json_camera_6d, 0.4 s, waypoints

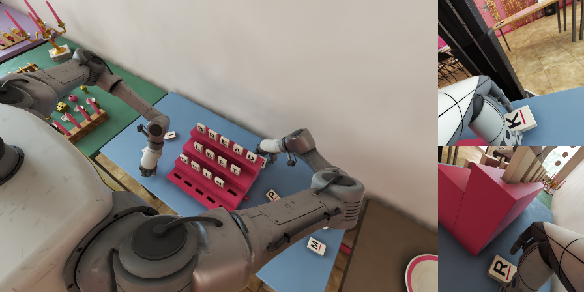R 206 65 930, 0 55 84, -91 -35 23, 36, tips 13 15 134, 16 86 136, 7 47 80, -11 43 71. L -316 111 905, -14 50 85, 27 -81 52, 21, tips 14 -23 134, 17 -74 135, 7 -47 73, -11 -45 64. Base. Camera 852, -2 -55 -83
{"right": {"position": [0.206, 0.065, 0.930], "rotation": [-0.419, 0.759, -0.499, -0.908, -0.352, 0.228], "gripper": 0.036, "thumb": [0.013, 0.015, 0.134], "index": [0.016, 0.086, 0.136], "middle": [0.007, 0.047, 0.080], "ring": [-0.011, 0.043, 0.071]}, "left": {"position": [-0.316, 0.111, 0.905], "rotation": [-0.953, -0.301, 0.024, 0.269, -0.812, 0.519], "gripper": 0.021, "thumb": [0.014, -0.023, 0.134], "index": [0.017, -0.074, 0.135], "middle": [0.007, -0.047, 0.073], "ring": [-0.011, -0.045, 0.064]}, "base": [0.000, 0.000, 0.000]}

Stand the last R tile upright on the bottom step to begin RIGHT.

{"right": {"position": [0.206, 0.065, 0.930], "rotation": [-0.419, 0.759, -0.498, -0.908, -0.352, 0.228], "gripper": 0.036, "thumb": [0.013, 0.015, 0.134], "index": [0.016, 0.087, 0.136], "middle": [0.007, 0.047, 0.080], "ring": [-0.011, 0.043, 0.071]}, "left": {"position": [-0.281, 0.083, 0.855], "rotation": [-0.928, -0.033, 0.371, 0.230, -0.834, 0.502], "gripper": 0.006, "thumb": [0.015, -0.040, 0.130], "index": [0.019, -0.060, 0.131], "middle": [0.007, -0.047, 0.069], "ring": [-0.011, -0.046, 0.060]}, "base": [0.000, 0.000, 0.000]}
